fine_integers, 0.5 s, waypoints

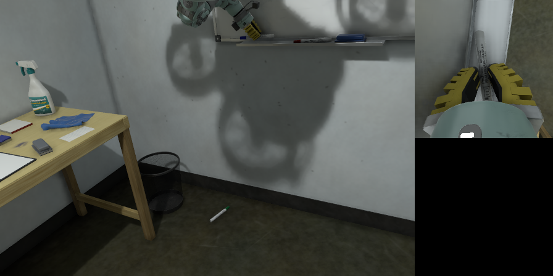R 459 -304 960, -18 -55 -82, -86 49 -14, 13. Camera -1059 260 1273, 88 -16 -44, -24 -96 -13
45932,-30414,95977,12745,-23101,5728,1330

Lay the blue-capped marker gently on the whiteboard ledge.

46430,-30929,95577,12686,-23147,5692,1009
